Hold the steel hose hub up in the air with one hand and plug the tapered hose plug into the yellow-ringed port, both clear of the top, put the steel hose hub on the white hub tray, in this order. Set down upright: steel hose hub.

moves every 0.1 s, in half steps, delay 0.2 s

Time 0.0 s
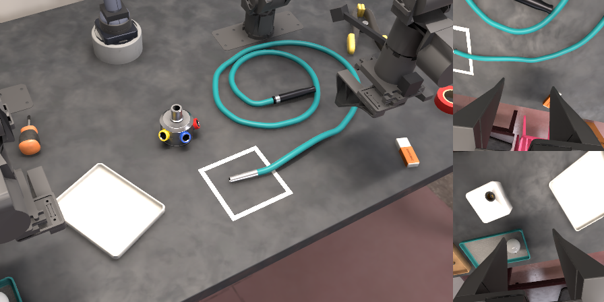C550 R436674362499600503589500545075 L569676428499600502590501545075

hold
R504500505 L497500498500496500500
R509498512498498499500 L490502494502492501500
R519496527499496497500 L484502488502482501500
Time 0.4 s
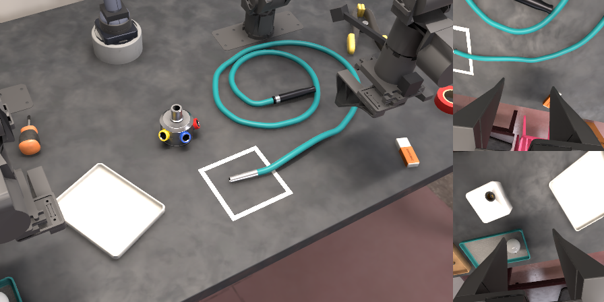C550 R436674362499600503589500545075 L568676428498600502589501545075

R532492544498494496500 L474504478502472501500
R541490556498492496500 L466506471499464502500
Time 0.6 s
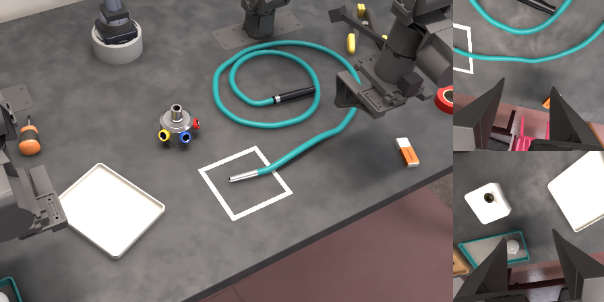C550 R437674363499600502589500546075 L567676428498600502588501548075

R544490563498492496500 L461508468499462502500
R546492564499492497500 L460510470500460500500
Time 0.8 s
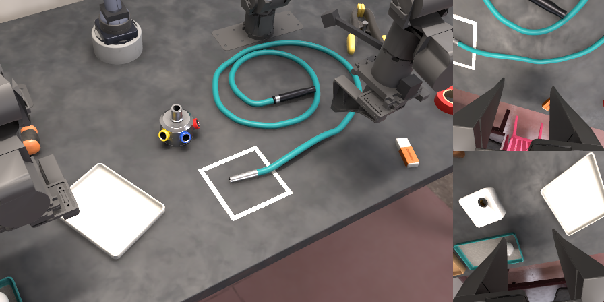C550 R441674368500600502588499548075 L565676425498600502582501557075

R546496564499492497494 L458514473502460501491
R547496562498492499500 L455514474502460501500
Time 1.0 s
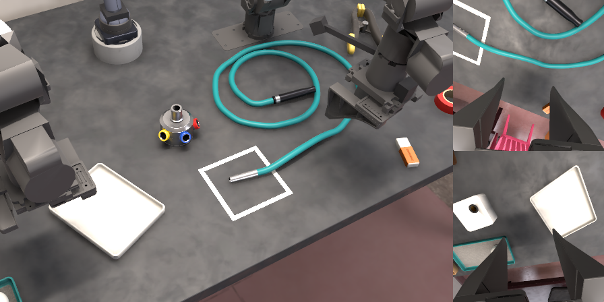C550 R445673374501600501586498550075 L561677422497600501574501568075

R547496562498492499495 L455514474502460501493
R548496560498492499500 L455514474502460501500
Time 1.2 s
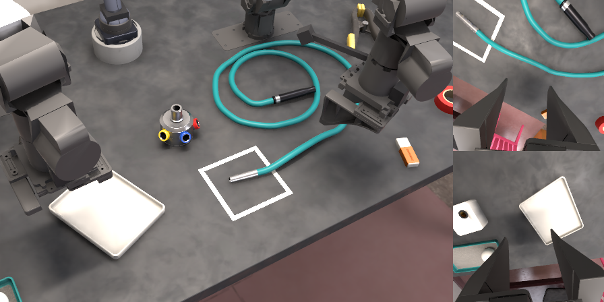C550 R450672380502600501585498553069 L557678420497600501564501577066

R548498560498490499495 L454514476502458501494
R549502559498490499500 L452514474503458499500
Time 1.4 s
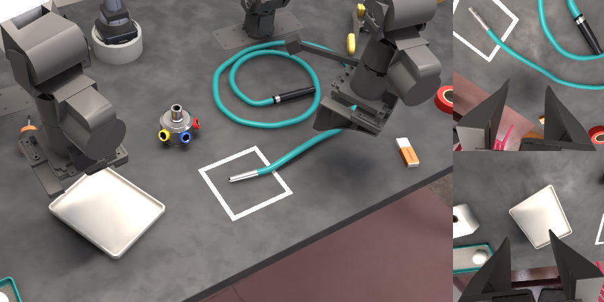C550 R455672386502600501583498555064 L552679417497600500552501585059

R551504560498492499496 L453516473501460498493
R551504560499492502500 L455516474499460497500
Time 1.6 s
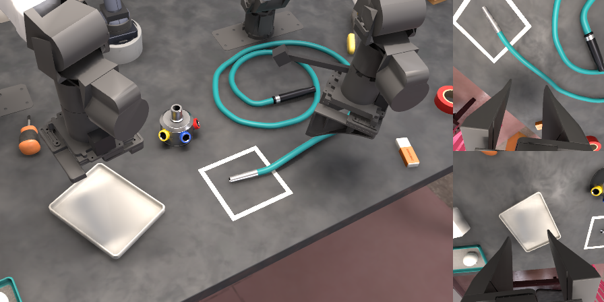C550 R460672392502600501581498558059 L548680414497600501539501592053

R552506563499490502495 L457516475501460498494
R553508564499490502500 L454516476501460498500
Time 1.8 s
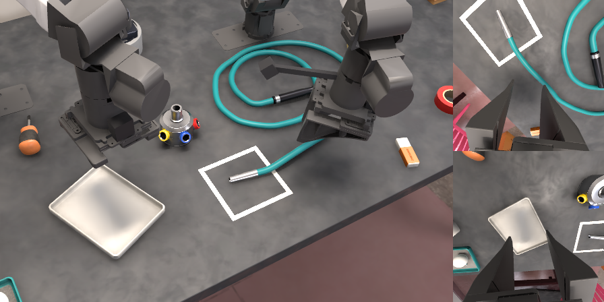C550 R465672398503600500580498560055 L543682412497600501526500596046

R552510565501492503497 L452516474501460498496
R553510564501492503500 L450520478501462498500
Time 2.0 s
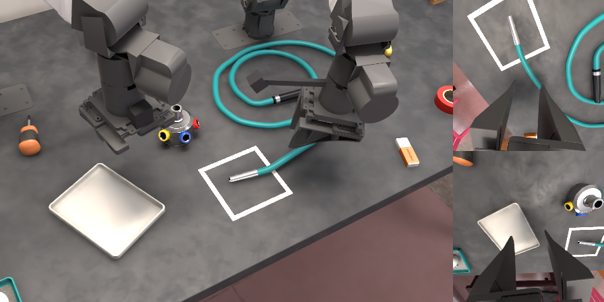C550 R470673404502600500578498563050 L539683409498600501513500599040

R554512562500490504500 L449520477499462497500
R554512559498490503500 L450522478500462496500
